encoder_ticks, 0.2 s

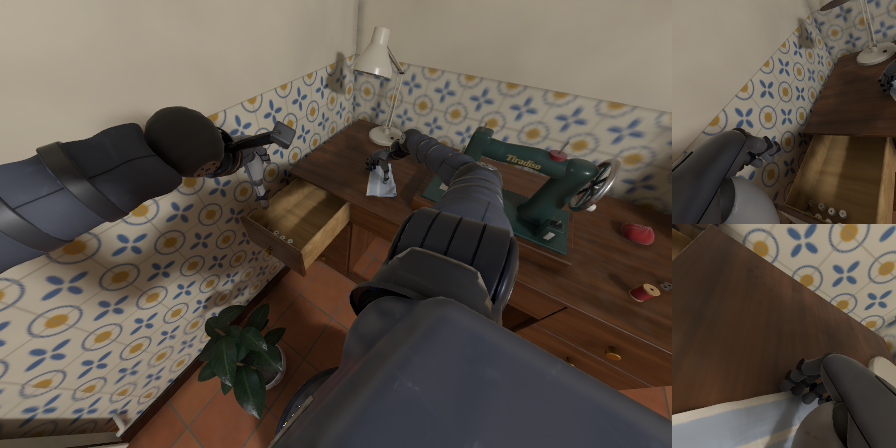R joints -11 71 12 51 95 -44 -32, 391 -771 774, 1 -1 -100, 95 -31 1, 77, tips 15 -2 123, 21 87 125, 4 92 125, -13 88 122, -27 88 109. L joints 101 -9 -87 89 62 -59 65, 431 -283 1048, 5 -22 -97, -68 70 -20, 96, tips 15 12 123, 21 -106 124, 4 -106 125, -13 -107 122, -28 -104 102. Torso joints 640. Camera 95 -63 1348, 37 -53 -76, -82 -58 0
1918,2856,2182,2634,3127,1542,1678,77,15,-2,123,21,87,125,4,92,125,-13,88,122,-27,88,109,3196,1945,1061,3061,2754,1372,2783,96,15,12,123,21,-106,124,4,-106,125,-13,-107,122,-28,-104,102,640

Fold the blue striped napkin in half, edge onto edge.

1906,2853,2192,2637,3129,1545,1675,52,15,20,124,21,78,125,4,88,126,-13,84,122,-28,86,109,3196,1943,1060,3057,2755,1373,2782,96,15,12,123,21,-106,124,4,-106,125,-13,-107,122,-28,-104,102,640
